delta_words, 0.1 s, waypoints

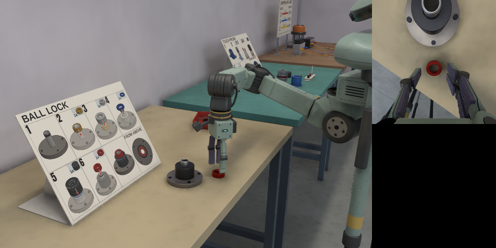R 102 519 1145, 0 100 0, -24 0 97, 58. Base. Camera 1423, 0 32 95, 100 0 0

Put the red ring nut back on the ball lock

R left 1 down 11 close 10 B499500500
